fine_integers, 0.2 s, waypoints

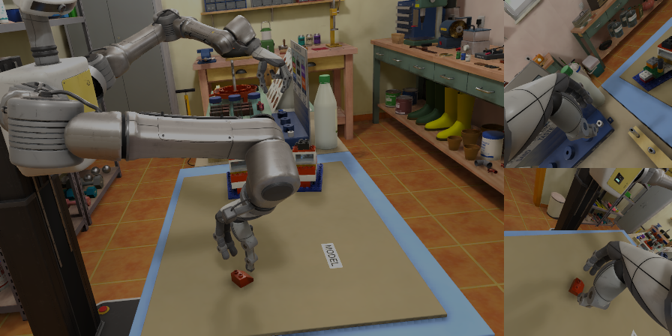R 534 -492 64, 0 0 -100, -56 83 0, 48, tips 13 19 134, 26 83 135, 6 83 135, -11 43 71. L 684 271 228, 0 0 -100, -98 21 0, 44, tips 14 -21 134, 26 -81 135, 7 -81 135, -11 -44 71. Base. Camera 575 -1170 520, 0 93 -37, 99 -4 -9
53352,-49214,6415,9243,-30007,-25,4808,1334,1850,13372,2587,8274,13528,634,8283,13539,-1062,4343,7091,68378,27095,22838,-19763,24421,4,4406,1368,-2061,13380,2560,-8086,13514,680,-8089,13477,-1064,-4380,7124,0,0,0

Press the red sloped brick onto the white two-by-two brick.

53373,-49166,6416,9244,-30010,-25,4788,1373,1795,13361,2587,8305,13525,636,8277,13543,-1061,4358,7064,68362,27082,22849,-19767,24426,-14,4388,1338,-1995,13382,2585,-8146,13518,677,-8084,13481,-1067,-4410,7050,-14,-15,0
